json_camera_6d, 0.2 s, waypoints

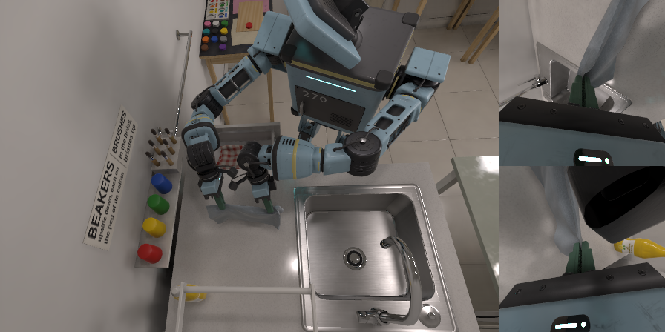R -94 134 958, 26 82 50, -6 53 -84, 3. L 69 141 938, 31 81 49, 6 -53 85, 3. Base. Camera 1975, -11 -44 -89
{"right": {"position": [-0.094, 0.134, 0.958], "rotation": [0.964, -0.188, -0.186, -0.058, 0.533, -0.844], "gripper": 0.003}, "left": {"position": [0.069, 0.141, 0.938], "rotation": [-0.949, 0.236, 0.211, 0.056, -0.530, 0.846], "gripper": 0.003}, "base": [0.000, 0.000, 0.000]}

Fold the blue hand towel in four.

{"right": {"position": [-0.094, 0.152, 0.948], "rotation": [0.965, -0.189, -0.182, -0.058, 0.522, -0.851], "gripper": 0.004}, "left": {"position": [0.070, 0.153, 0.933], "rotation": [-0.942, 0.253, 0.219, 0.057, -0.525, 0.849], "gripper": 0.004}, "base": [0.000, 0.000, 0.000]}
